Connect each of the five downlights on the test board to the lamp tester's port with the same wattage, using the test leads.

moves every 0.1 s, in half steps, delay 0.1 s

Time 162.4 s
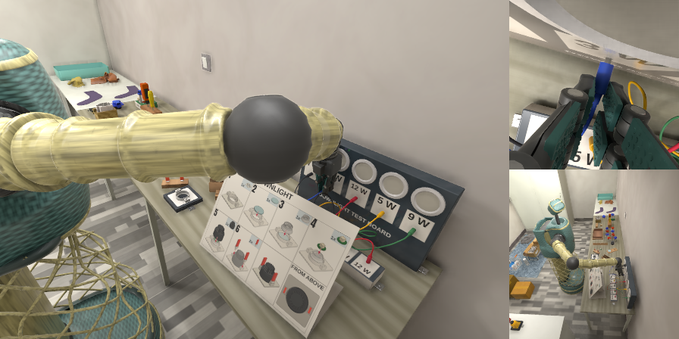C532 R569634433518597515565500424011e506538325

hold
R503496506
R507498507
R510498510
R512498513e503506506
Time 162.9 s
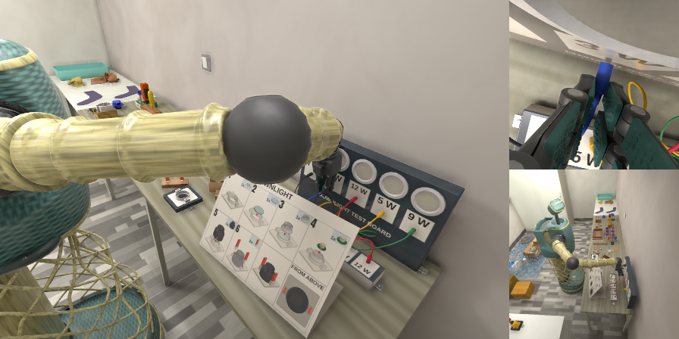C532 R569634433517597515565500424011e507538326

R515498513e504508507
R514498512
R514496515
hold
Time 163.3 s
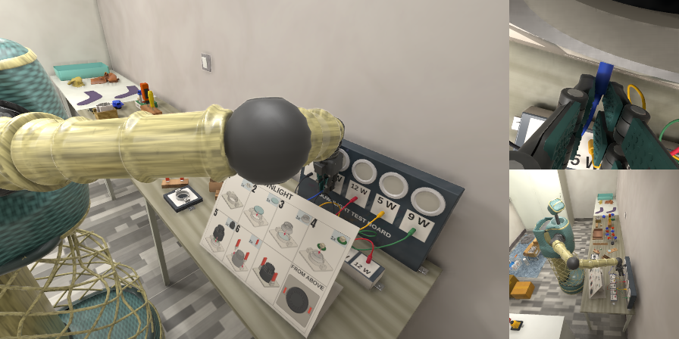C532 R570634434517597514565500424011e507539327

hold
R503496506
R494496500
R493496498
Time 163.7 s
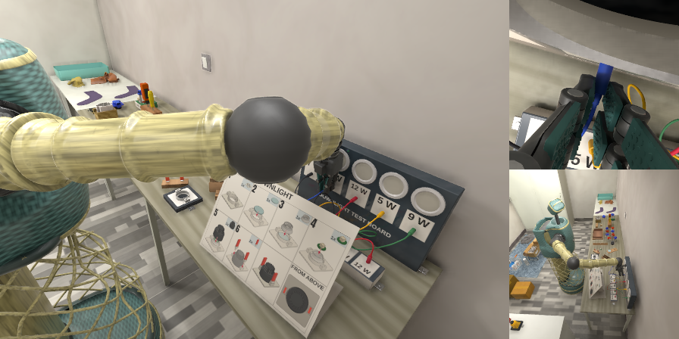C532 R570634434518597515564500424011e507538326

R493496498
hold
hold
R497498500500500500500
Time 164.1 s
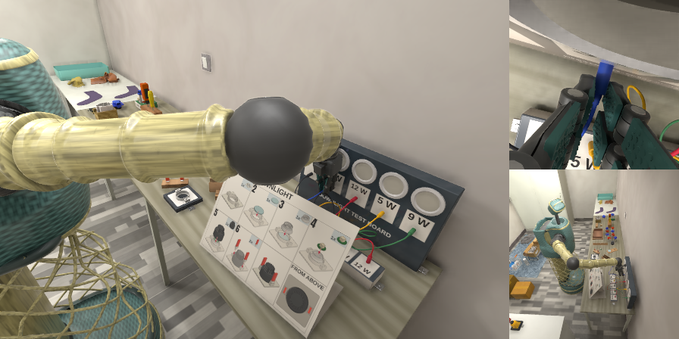C532 R570634434519597515564500423011e507538325

hold
hold
hold
R499498501
hold
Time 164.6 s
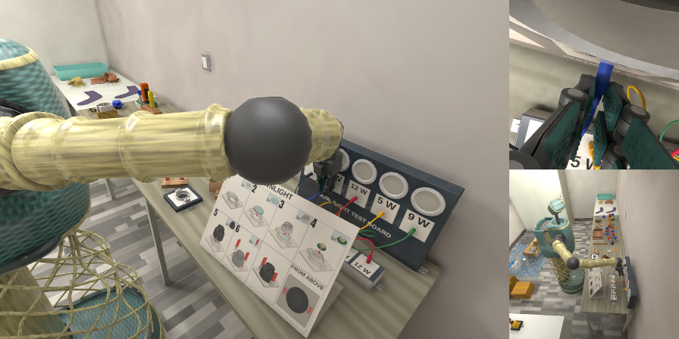C532 R570634434519597515564500423011e507538325

hold
hold
R499498499500500500515
hold
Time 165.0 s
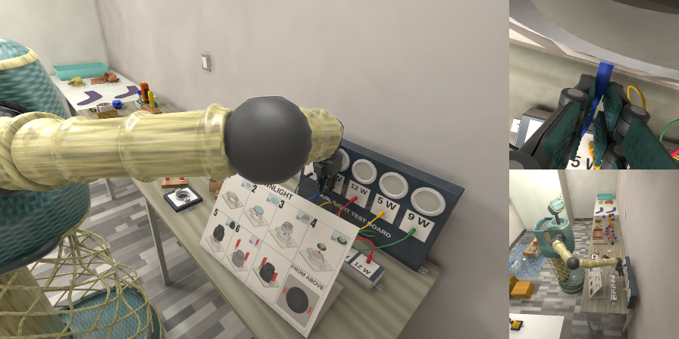C532 R570634434518597515564500423011e507538325

hold
hold
R499500501
hold
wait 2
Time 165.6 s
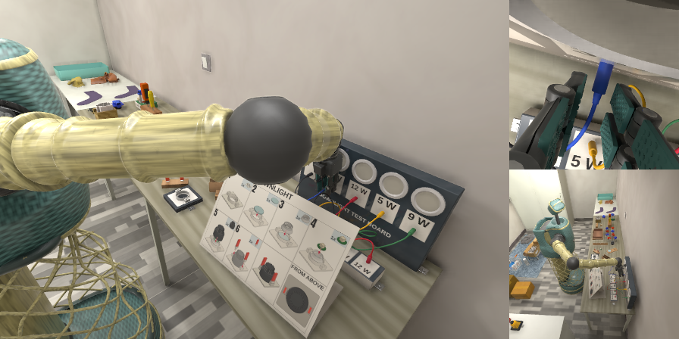C532 R570634434518597515564500423026e507538325

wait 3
R499498499
hold
hold
R499498501
R494484497
R486468491
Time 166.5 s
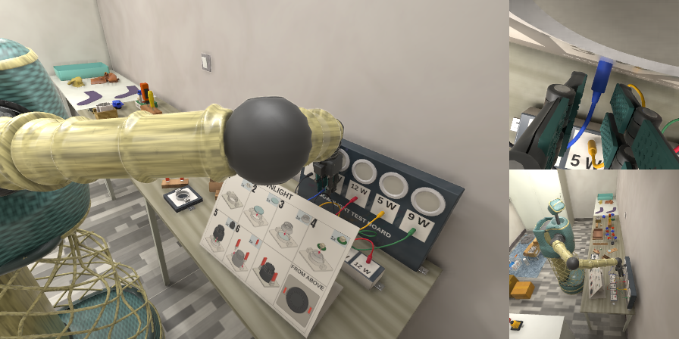C532 R570634433518597515564500423026e506537325

R468454483503502500500
R451450483503510503507e483484456
R430460508508530512500e488486473
R418474541513548520508e497488500
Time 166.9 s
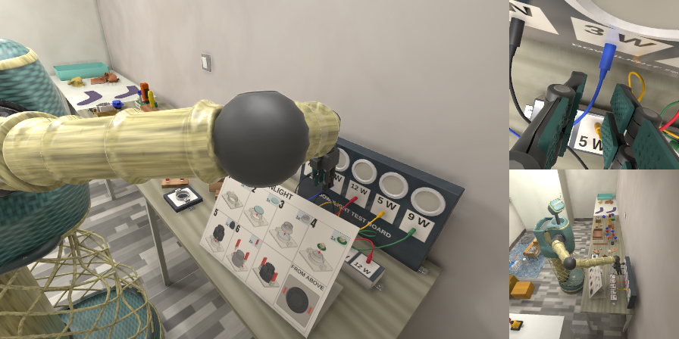C532 R562624430518597517559503419033e503534317

R412484564516560526500e504486521
R410488573516566529504e506486533
R413494576515566530500e508488544
R418500582513566532500e511492550
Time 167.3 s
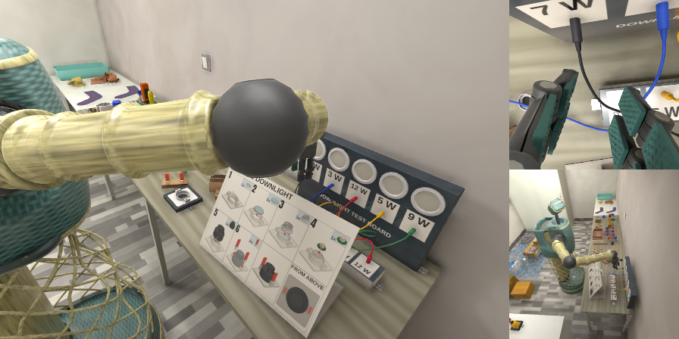C532 R543621444508597523516521404043e504531323

R423508588510568534500e512492560
R429514591510568534500e513498567
R433518595509566536500e513502573
R437522597507566537500e513506578
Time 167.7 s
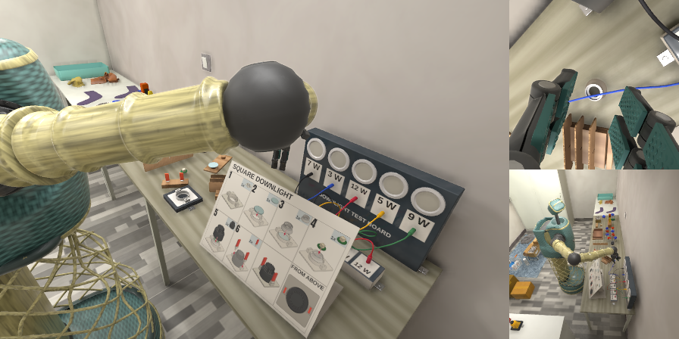C532 R527623463498596529462526411043e507529337

R440526597504566537500e510504584
R440532597502562537500e508510585
R446544589500554533500e509522580
R454558576501546527500
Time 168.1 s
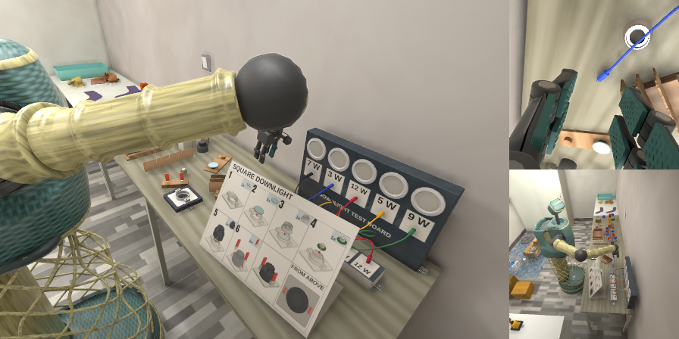C532 R514629483487593535420511440043e509531356

R466570557502532520500
R479574539502518511500e507540546
R488562522501508504500e506536530
R495542510
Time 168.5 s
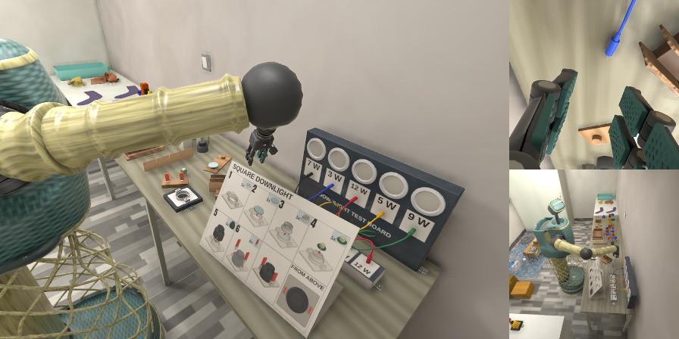C532 R507644494483591538409500458043e510538367

R497520503
hold
hold
R500500500
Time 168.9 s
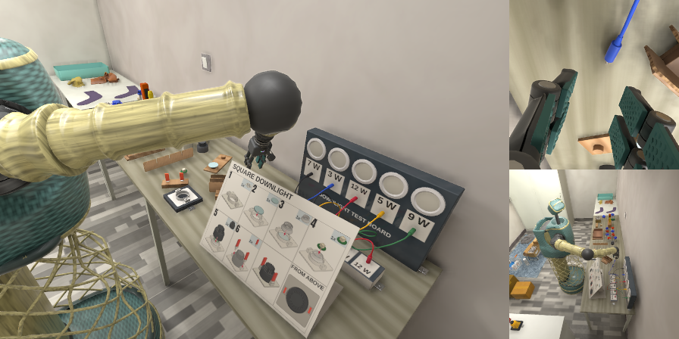C532 R507648495483591538409500458043e510539368

hold
hold
R500500500
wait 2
R497516497497502500490
R493536493496504498477
R492554491494504497500e499508523
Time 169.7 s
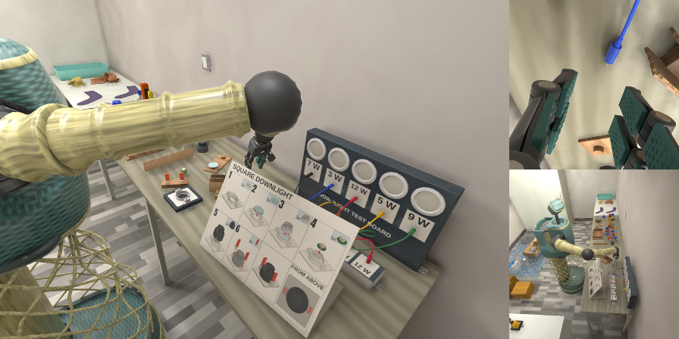C532 R507651494483591538409500459035e510540369

R493560493493504496500e499514525
R496548496496504498500
R497532497
R500516500
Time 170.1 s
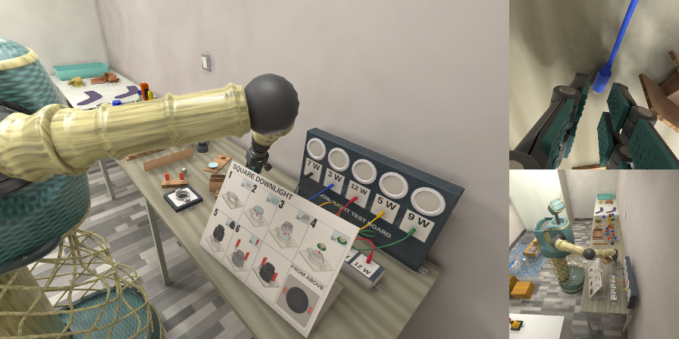C532 R506662493486593535408500462020e510543373

R499510501
hold
hold
hold
